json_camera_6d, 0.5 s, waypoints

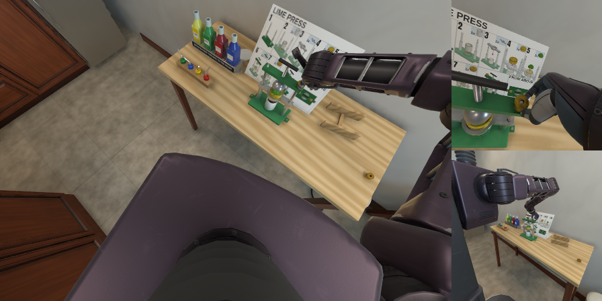R 285 -244 558, -14 6 99, 88 -44 15, 7, tips 6 27 103, 13 56 104, 6 37 53, -8 35 47, -18 35 43. Base. Camera 682, 0 -32 -95
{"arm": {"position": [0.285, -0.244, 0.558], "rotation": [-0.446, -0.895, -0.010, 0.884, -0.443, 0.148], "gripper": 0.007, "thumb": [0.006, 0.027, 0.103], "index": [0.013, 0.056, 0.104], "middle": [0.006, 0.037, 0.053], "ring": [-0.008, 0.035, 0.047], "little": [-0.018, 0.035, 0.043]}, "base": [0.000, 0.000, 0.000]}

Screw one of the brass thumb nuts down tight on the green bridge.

{"arm": {"position": [0.283, -0.247, 0.558], "rotation": [-0.302, -0.953, 0.006, 0.948, -0.300, 0.101], "gripper": 0.000, "thumb": [0.022, 0.065, 0.081], "index": [0.021, 0.017, 0.081], "middle": [0.006, 0.037, 0.053], "ring": [-0.009, 0.036, 0.046], "little": [-0.018, 0.035, 0.043]}, "base": [0.000, 0.000, 0.000]}
